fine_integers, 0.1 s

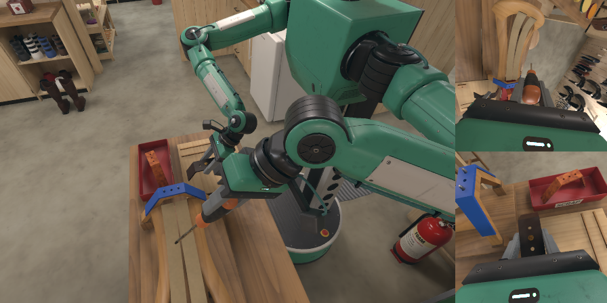R 531 120 146, 64 0 -77, 0 -100 0, 46. L 551 459 429, 59 -13 -80, 81 13 58, 29. Base. Camera 583 676 798, -16 -67 -73, -96 26 -3
53057,12037,14553,29522,28,10647,4565,55109,45937,42851,17171,18767,4275,2920,0,0,0

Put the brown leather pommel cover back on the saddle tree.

56117,12945,18692,29521,19,10695,3295,55090,45944,42863,17164,18762,4279,1358,13,6,0
